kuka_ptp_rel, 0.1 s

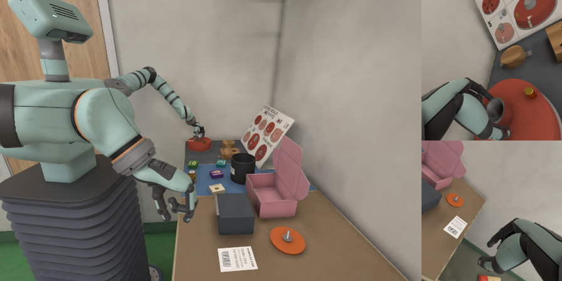R joints 87 94 -81 119 91 -65 71, 477 -326 264, 0 0 -100, 100 1 0, 11, tips 12 23 104, 13 56 105, 5 37 62. L joints 57 104 -98 106 51 -46 120, 359 587 73, 2 -2 -100, -60 -80 0, 34, tips 12 -7 104, 13 -71 105, 6 -36 62. Torso joints 316. Base. Camera 565 -588 509, -10 93 -36, 99 11 0

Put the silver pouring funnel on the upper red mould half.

R: GRIP(11.4)
L: PTP_REL {A1 0.53, A2 0.99, A3 0.42, A4 0.87, A5 1.28, A6 -0.62, A7 -1.04}
L: GRIP(44.8)
L: SET_thumb({thumb_x 0.0, thumb_y 4.0, thumb_z 0.0})
L: SET_index({index_x 0.0, index_y -4.0, index_z 0.0})
